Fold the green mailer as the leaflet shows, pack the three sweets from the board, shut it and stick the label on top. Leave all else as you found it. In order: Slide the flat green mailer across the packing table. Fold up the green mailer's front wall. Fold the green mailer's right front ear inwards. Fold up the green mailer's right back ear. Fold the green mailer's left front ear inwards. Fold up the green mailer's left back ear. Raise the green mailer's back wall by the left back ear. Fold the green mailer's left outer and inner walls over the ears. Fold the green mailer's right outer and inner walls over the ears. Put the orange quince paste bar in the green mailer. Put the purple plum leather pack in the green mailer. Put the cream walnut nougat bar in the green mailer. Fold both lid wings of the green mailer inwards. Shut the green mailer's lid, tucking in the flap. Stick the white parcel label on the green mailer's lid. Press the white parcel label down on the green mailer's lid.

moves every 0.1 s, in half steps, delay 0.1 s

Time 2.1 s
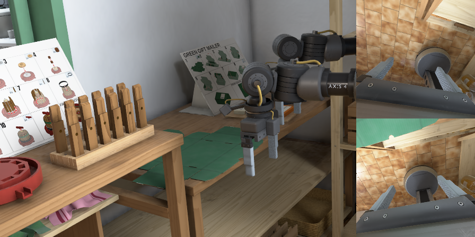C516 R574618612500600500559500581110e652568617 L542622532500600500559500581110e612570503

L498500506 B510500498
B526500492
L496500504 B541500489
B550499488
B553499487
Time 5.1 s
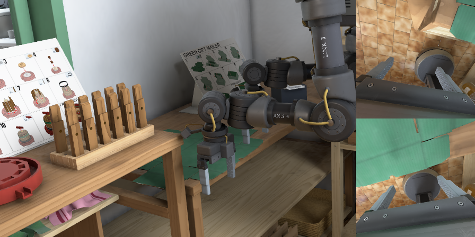C516 R552639634500600500562500578110e629589637 L515643557500600500562500578110e584591523

E479498
E449495
E417491
E398489
E398489
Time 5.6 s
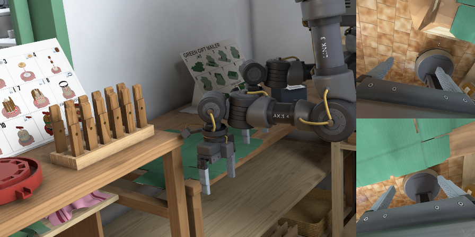C516 R552639634500600500562500578110e629589637 L515643557500600500562500578110e584591523

E420492
hold
hold
hold
hold
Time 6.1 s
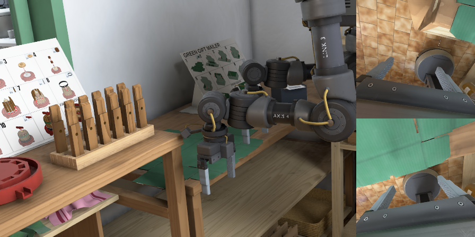C516 R552639634500600500562500578110e629589637 L515643557500600500562500578110e584591523

hold
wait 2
R490498516506492513460 L516488536506506513460
R481494531513486526460 L529474572510512528460
R480492536515482529460 L538466587513514533460
R479492535512482528460 L537468585514514530460
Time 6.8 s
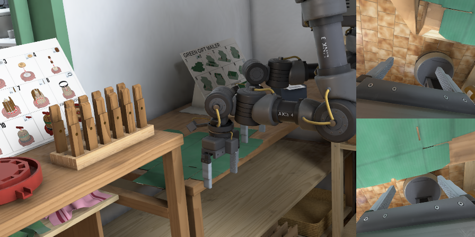C516 R549638638491599504558502582107e632590640 L518640564490599503565504576109e586590517

R481494528510486523460 L530476570511512524460
R485498520508490517460 L522482554509510518460
R487498516507492515460 L519484546508510514460
R491496517507492515460 L522484547507508512460
R492496519506492513465 L525484544507508512463
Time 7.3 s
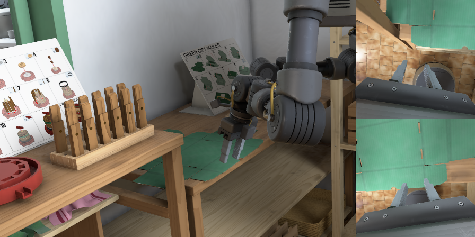C516 R545637644471595511547504588035e638590650 L525634581470594514571513569037e550581497

R491496517506492513500 L524486540507508512500
R488498517507492515500 L519488536507506512500
R488496517507492515500 L519488536506506513500
R489496519507492515500 L519486541506508513500
R487494526511488520500 L520482558508510519500
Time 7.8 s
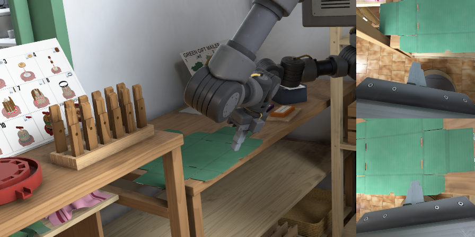C516 R542636648459590514540504591000e641589658 L529630591460589521573517566000e512567515

R482492532513484526500 L516478572511514527500
R477492536514484530500 L501480576510518525500
R474492538514482530500 L489486573506520518500
R474492538509476518500e506482546 L480492562501526504500
R471490541505472503500e490480546 L474494554497532492500
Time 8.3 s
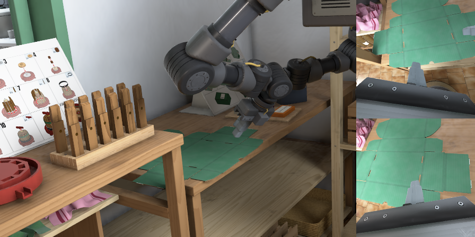C516 R537634658436575516526501597000e645586672 L532626609446577535577528557000e502558547

R469490545504468492500 L464498549493536488500
R468490550502466486500 L454502549494536487500e506516437
R468488550501466482500 L446504548496536488500e498498466
R470490549501466482500 L444504549493536488500e483480495
R470490549501466482500 L443506547493536488500e474466513
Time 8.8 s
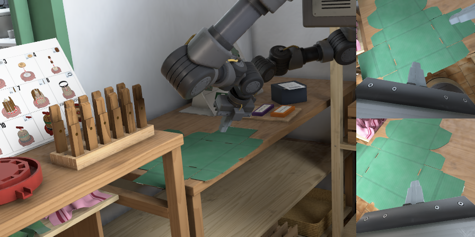C516 R528631670438579500497497600000e636579683 L522625623466582545593522529000e501559537

R470490549501466482500 L441504544494536487500
R469490545501466482500 L442504543494534487500
R471492544499466483500 L441506544494534487500
R483506526500478490500 L445506546494536487500
R496522511 L444506545493536488500
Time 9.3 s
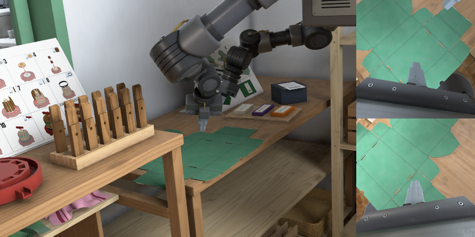C516 R520629682454587484466500594000e614563692 L506627635492588547599512496000e495550543

R503526500502500499500 L445504546493534488500
R503516500 L451506541493532488500
L468516528497520492500
L489526509
L498526497500500500500
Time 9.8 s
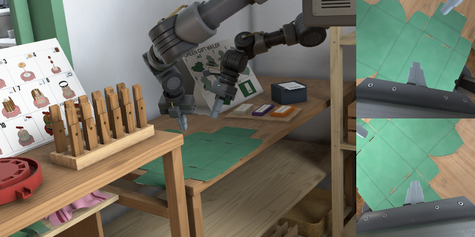C516 R520633684456588483463500593000e612562691 L494629646513590542595501468000e494543562

L500514497
L502506499
hold
hold
hold
